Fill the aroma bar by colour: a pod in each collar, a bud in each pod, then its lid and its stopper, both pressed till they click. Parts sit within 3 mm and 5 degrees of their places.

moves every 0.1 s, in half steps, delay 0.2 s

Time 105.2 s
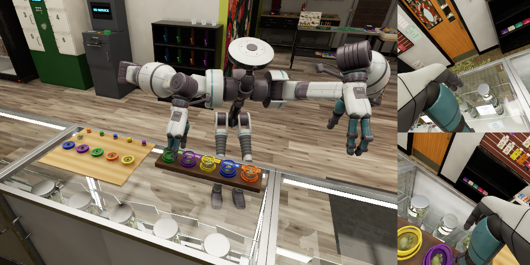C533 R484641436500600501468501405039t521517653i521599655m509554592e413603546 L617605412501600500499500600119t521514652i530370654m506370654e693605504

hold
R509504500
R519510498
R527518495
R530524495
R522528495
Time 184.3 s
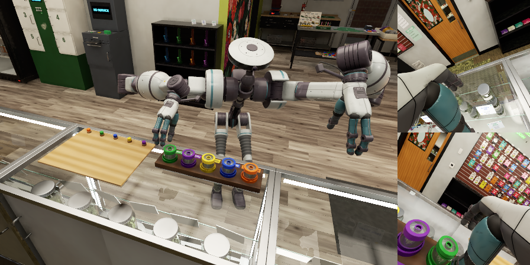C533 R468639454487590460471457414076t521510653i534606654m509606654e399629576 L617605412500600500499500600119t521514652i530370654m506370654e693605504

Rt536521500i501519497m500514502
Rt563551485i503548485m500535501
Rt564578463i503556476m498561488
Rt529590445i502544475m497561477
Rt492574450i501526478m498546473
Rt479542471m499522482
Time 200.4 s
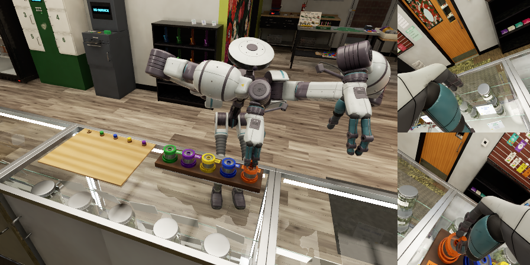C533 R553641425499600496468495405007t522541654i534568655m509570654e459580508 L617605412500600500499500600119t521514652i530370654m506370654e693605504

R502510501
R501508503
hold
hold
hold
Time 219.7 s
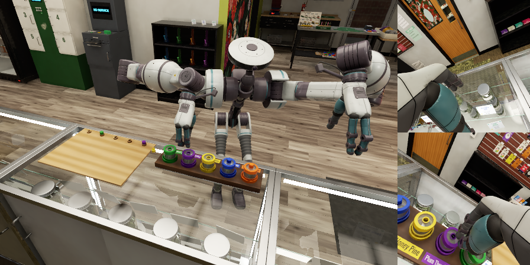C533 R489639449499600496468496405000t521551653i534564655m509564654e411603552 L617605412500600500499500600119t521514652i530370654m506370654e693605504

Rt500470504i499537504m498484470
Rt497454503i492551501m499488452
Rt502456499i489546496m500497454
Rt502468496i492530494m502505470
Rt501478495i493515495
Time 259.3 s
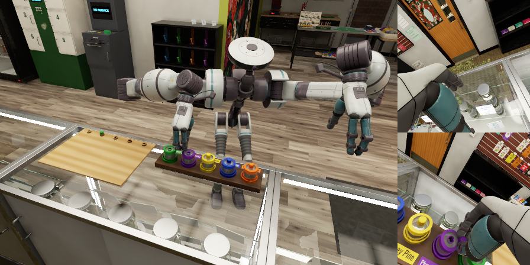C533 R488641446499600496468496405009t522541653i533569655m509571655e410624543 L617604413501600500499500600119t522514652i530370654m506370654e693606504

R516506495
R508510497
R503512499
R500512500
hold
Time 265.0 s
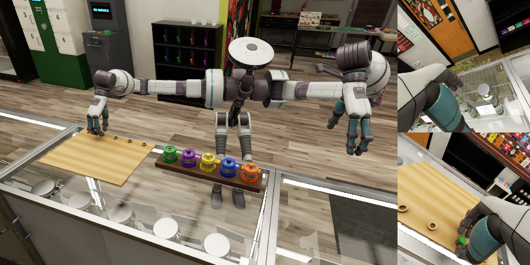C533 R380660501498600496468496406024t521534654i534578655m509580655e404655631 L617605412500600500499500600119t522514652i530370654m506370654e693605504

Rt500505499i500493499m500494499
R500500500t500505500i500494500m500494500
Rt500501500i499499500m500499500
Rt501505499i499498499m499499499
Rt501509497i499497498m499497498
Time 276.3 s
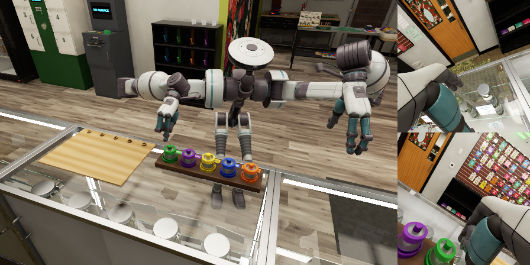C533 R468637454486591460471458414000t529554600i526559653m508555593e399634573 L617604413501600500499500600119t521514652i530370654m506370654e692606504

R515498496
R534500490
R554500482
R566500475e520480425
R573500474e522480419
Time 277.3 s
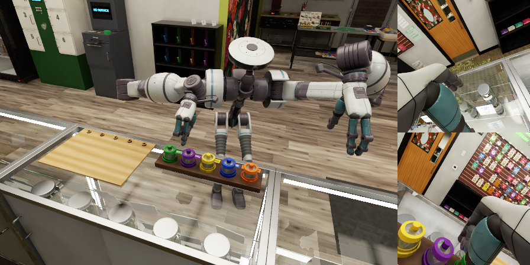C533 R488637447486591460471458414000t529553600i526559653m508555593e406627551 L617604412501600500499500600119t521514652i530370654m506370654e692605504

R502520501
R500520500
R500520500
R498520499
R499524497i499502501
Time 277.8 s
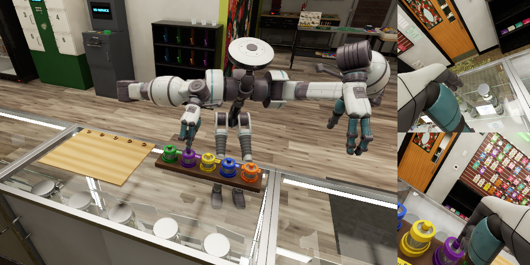C533 R491642446486591460471458414000t529553600i526559653m508555593e407628547 L617604413501600500499500600119t521514652i530370654m506370654e692606504

R497530496
R498532495
R496536494
Ri500499500
R496534494i500498499
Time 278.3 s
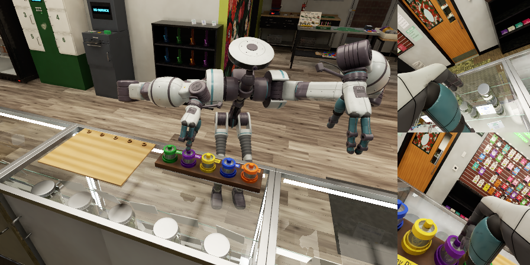C533 R492643446487590459471457415000t529554600i526561654m508555593e407628548 L617604413500600500499500600119t521514652i530370654m506370654e693606504

R497522492
R496508494
R496494494
R495480497i501496499e503500495
R485470504i501496499e496500509
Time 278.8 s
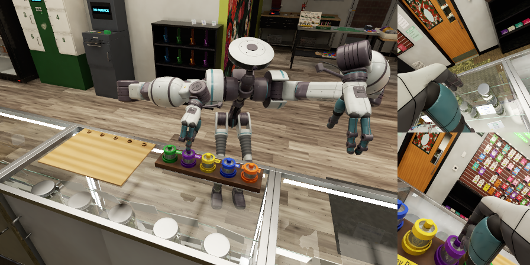C533 R492643446487590459471457414000t529554600i525562654m508555593e407628548 L617604413500600500499500600119t521514652i530370654m506370654e693606504

R475470510i500498499
R480480508i500499500
R491494504
Ri500502501
Ri500500501
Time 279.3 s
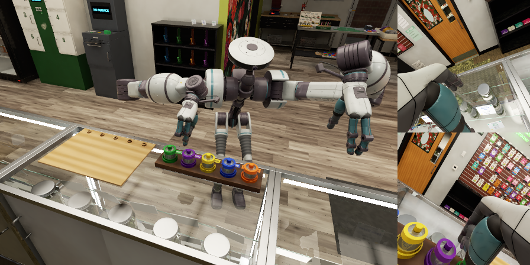C533 R488637447486591460471458414000t529554600i526557653m508555593e406627551 L617604413500600500499500600119t521514652i530370654m506370654e693605504

Ri500501500
R510500498
R526500493
R546500485i499501501
R561500477
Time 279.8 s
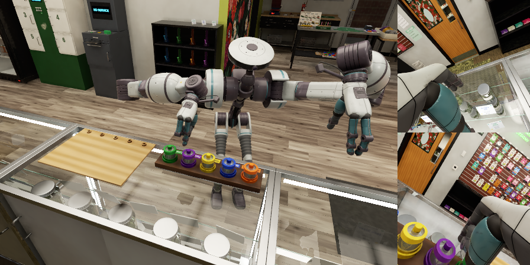C533 R488637447486591460471458414000t529554600i526559653m508555593e406627550 L617604412500600500499500600119t521514652i530370654m506370654e693605504

R571500475i500501500e537484425
R573500474
R567504477i500498499
R556506481
R538514487i500497499
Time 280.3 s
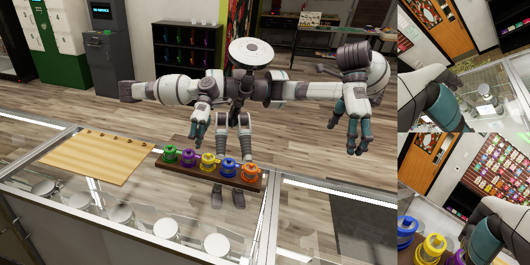C533 R503637442487591460471458414000t529554600i526560653m508555593e414623534 L617605412501600500499500600119t521514652i530370654m506370654e693606504

R519518494
R505520498i500499500
R500520500
R498520499i500501501e496518500
R498520499i500502501e498516499
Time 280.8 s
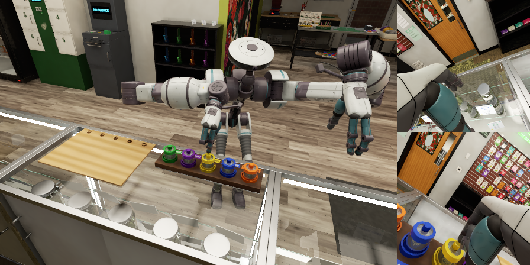C533 R512641439486591460471458414000t529554600i526557652m508555593e420621526 L617604412500600500499500600119t521514652i530370654m506370654e692606504

R498524499i500502501
R497528496
R497534496
R496536494
R496538491i500499500
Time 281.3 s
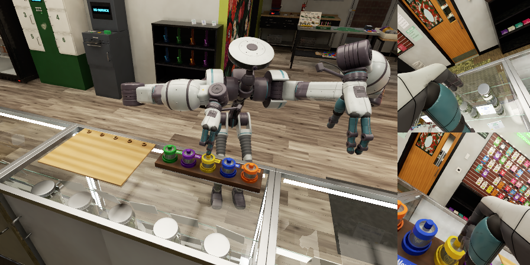C533 R512643440487590459471457415000t529554600i526560654m508555593e419623526 L617604413500600500499500600119t521514652i530370654m506370654e693606504

hold
R496530491i500498499
R496518491i500497499
R496504491
R495488493
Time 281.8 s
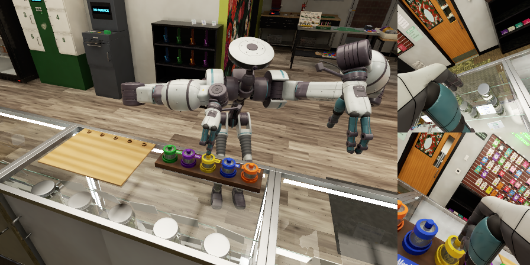C533 R512643440487590458471456415000t529554600i526562654m508555593e419623527 L617604413500600500499500600119t521514652i530370654m506370654e693606504

R489476499i500498499
R480468508i500499500e490498515
R477474511i500501500e486504520
Re492502512
hold
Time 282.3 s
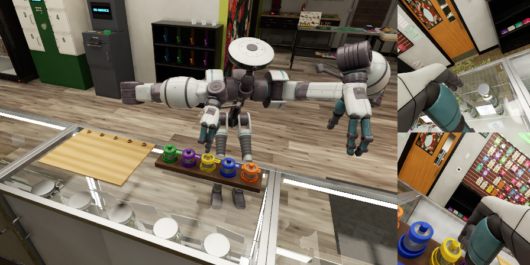C533 R510639440486591460471458414000t529554600i526558653m508555593e419621528 L617605412500600500499500600119t521514652i530370654m506370654e692606504

hold
hold
R516500495
R533500487
R555500480
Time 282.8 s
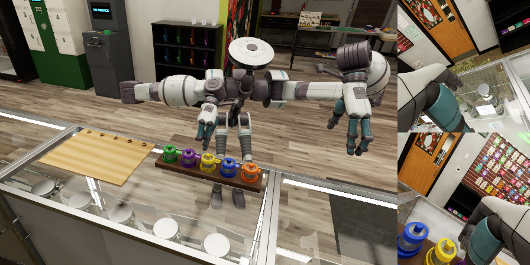C533 R508637440487591460471458414000t529554600i526560653m508555593e418621529 L617605412500600500499500600119t521514652i530370654m506370654e693606504

R566502475e548484439
R573502474e553488435
R571502475e556490436
R560506478
R546512483
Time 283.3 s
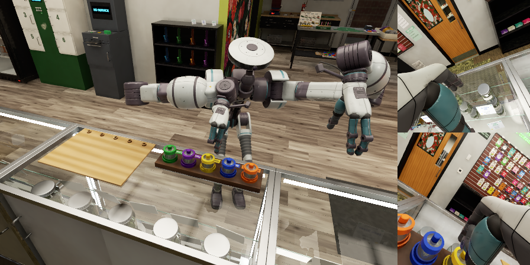C533 R520637437487591460471458414000t529554600i526560653m508555593e427618517 L617604412501600500499500600119t521514652i530370654m506370654e693606504

R527516491
R511518496
R501520498
R498520499
R500520500
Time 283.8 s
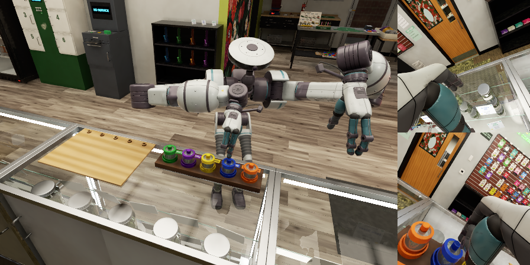C533 R532640432486591461471458414000t529554600i526560653m508555593e436617509 L617604412500600500499500600119t521514652i530370654m506370654e692606504

R500518500i499503501
R499524497i499503501e496516498
R497530496e496518498
R498532495i500501501e497520496
R496534494i500501500e499516497
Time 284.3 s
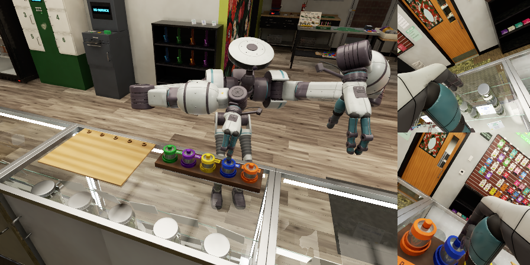C533 R532643433487590459471457414000t529554600i525563654m508555593e435618509 L617604413500600500499500600119t521514652i530370654m506370654e693606504

R497536492i500498500e499514497
R496534491i501493498e498510499
R496522491i501493498
R496508491i501493498
R496494494i501492497
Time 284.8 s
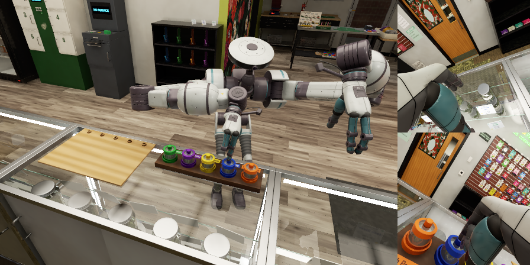C533 R532643433487590458471456415000t529554600i525564655m508555593e435620508 L617604413500600500499500600119t521514652i530370654m506370654e693606504

R496480498i501494498
R487472505
R477470511i500501500
R478480509i500502501
hold
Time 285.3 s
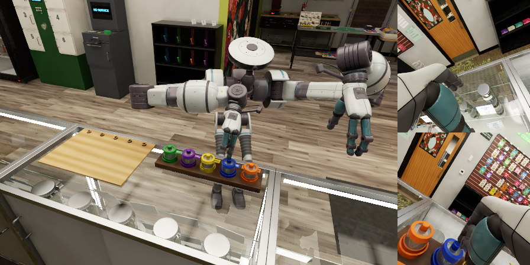C533 R531640432486591460471458414000t529554600i526557653m508555593e435617509 L617605412500600500499500600119t521514652i530370654m506370654e693605504

Ri500502501
Ri500501500
hold
R510500498
R526500493i500499500e521504477
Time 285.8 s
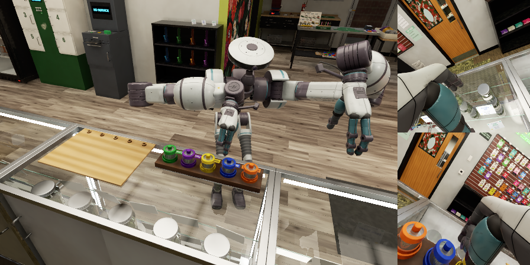C533 R528637433487591460471458414000t529554600i526560654m508555593e433616512 L617605412500600500499500600119t521514652i530370654m506370654e693605504

R546500485i500498500
R563502478i500499500
R571500473e561460459
R575500475i500501500e570454459
R569500478e561466463
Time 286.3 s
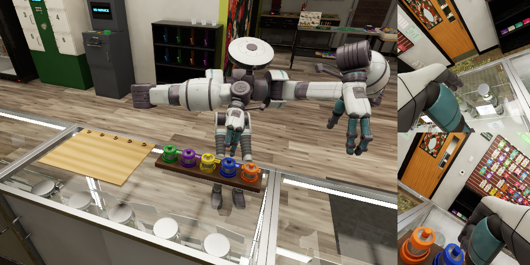C533 R536637431487591461471458414000t529554600i526559653m508555593e440615506 L617604412501600500499500600119t521514652i530370654m506370654e692605504

R558508482e551492465
R538516487i499501500
R518520491
R504518496
R500520500
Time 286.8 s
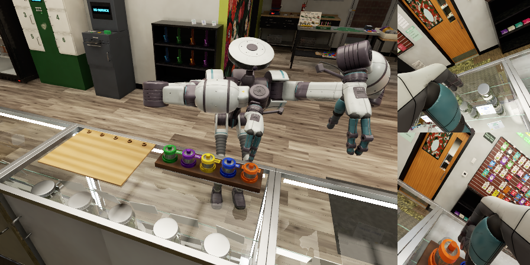C533 R552639426486591461471458414000t529554600i526559653m508555593e454609497 L617605413500600500499500600119t521514652i530370654m506370654e692606504

R499520502
R500520500
R501522498i500502501
R499528497
R499532497
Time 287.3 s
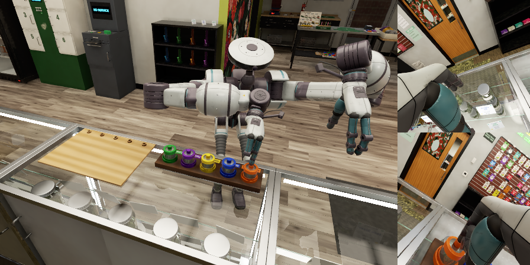C533 R552642426487591460471458414000t529554600i526559653m508555593e454611496 L617604413500600500499500600119t521514652i530370654m506370654e692606504

R498536495i500498500
R499536493
R497536492i500496499
R497528492
R497514492i501494498
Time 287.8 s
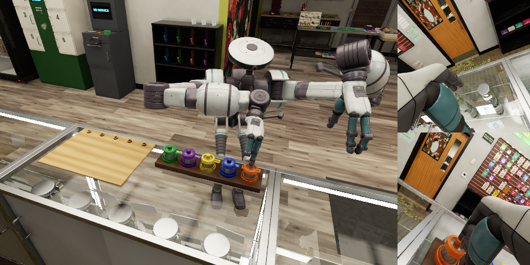C533 R553643426487590459471457415000t529554600i525563655m508555593e454611496 L617604413500600500499500600119t521514652i530370654m506370654e693606504

R497500492i501496499e501504498
R498486495i501496499
R493476501i501495498
R480468508i500497499
R477474511i499500500
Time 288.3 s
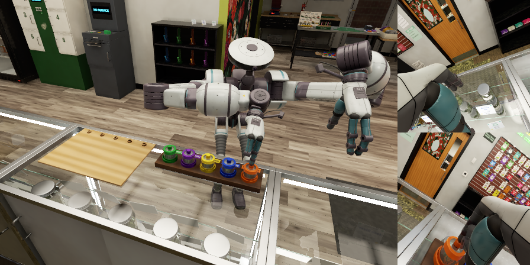C533 R552642425487591460471458414000t529554600i526560654m508555593e454611496 L617605412501600500499500600119t521514652i530370654m506370654e692606504

R483486507i499503501
hold
R501502498
hold
R502498501
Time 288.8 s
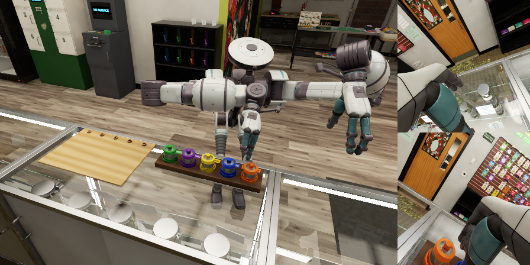C533 R548637427487591460471458414000t529554600i526560654m508555593e451609499 L617604413501600500499500600119t521514652i530370654m506370654e692606504

R502488505
R504478511e503472508
R505466518e504454515
R508454524e505450516
R510442529e509446518
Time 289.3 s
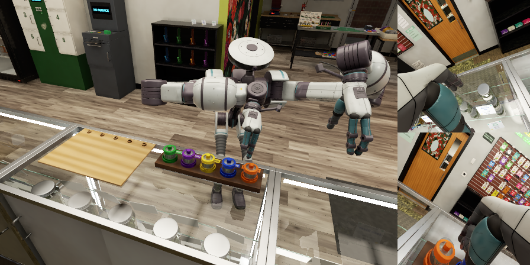C533 R549635428487591460471458414000t529554600i526559654m508555593e451606499 L617604412501600500499500600119t521514652i530370654m506370654e692606504

R512436530e510434525
R510442529e510438525
R508452524500500500500
R505466516
R504476511e505474513
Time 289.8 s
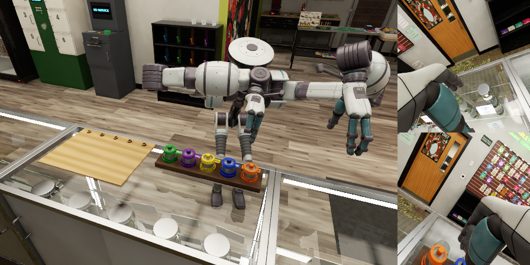C533 R551622435486591460471458414000t529554600i526559654m508555593e453592505 L617605412500600500499500600119t521514652i530370654m506370654e692606504

R502488505e504478511
hold
hold
hold
hold
